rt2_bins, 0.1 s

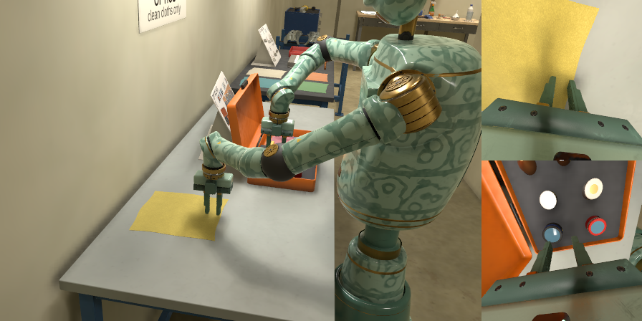R 362 -267 114, 0 0 -100, -100 -3 0, 38. L 508 35 25, -1 -1 -100, -100 -3 1, 24. Base. Camera 225 1215 726, 16 -90 -40, -98 -19 5

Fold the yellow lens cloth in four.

0 128 143 125 128 128 128 167 128 128 126 128 128 128 200 128 128 128
